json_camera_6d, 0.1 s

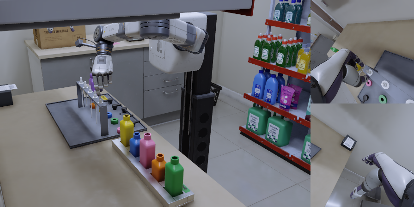R -503 -395 1717, -1 92 39, -90 16 -40, 96, tips 15 -12 123, 21 106 124, 4 106 125, -13 107 122, -28 104 102. L -218 -50 1256, -1 92 39, 1 -39 92, 17, tips 15 -24 124, 15 -69 125, 7 -44 74, -10 -40 66, -21 -39 60. Base. Camera 640, 1 -92 -39
{"right": {"position": [-0.503, -0.395, 1.717], "rotation": [0.432, 0.359, -0.827, -0.902, 0.158, -0.403], "gripper": 0.096, "thumb": [0.015, -0.012, 0.123], "index": [0.021, 0.106, 0.124], "middle": [0.004, 0.106, 0.125], "ring": [-0.013, 0.107, 0.122], "little": [-0.028, 0.104, 0.102]}, "left": {"position": [-0.218, -0.050, 1.256], "rotation": [-1.000, -0.010, 0.003, 0.006, -0.394, 0.919], "gripper": 0.017, "thumb": [0.015, -0.024, 0.124], "index": [0.015, -0.069, 0.125], "middle": [0.007, -0.044, 0.074], "ring": [-0.010, -0.040, 0.066], "little": [-0.021, -0.039, 0.060]}, "base": [0.000, 0.000, 0.000]}

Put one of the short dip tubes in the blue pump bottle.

{"right": {"position": [-0.503, -0.394, 1.717], "rotation": [0.432, 0.358, -0.828, -0.902, 0.157, -0.403], "gripper": 0.096, "thumb": [0.015, -0.012, 0.123], "index": [0.021, 0.106, 0.124], "middle": [0.004, 0.106, 0.125], "ring": [-0.013, 0.107, 0.122], "little": [-0.028, 0.104, 0.102]}, "left": {"position": [-0.218, -0.050, 1.256], "rotation": [-1.000, -0.014, 0.002, 0.007, -0.397, 0.918], "gripper": 0.015, "thumb": [0.015, -0.027, 0.124], "index": [0.015, -0.067, 0.125], "middle": [0.007, -0.044, 0.073], "ring": [-0.010, -0.040, 0.065], "little": [-0.021, -0.039, 0.060]}, "base": [0.000, 0.000, 0.000]}
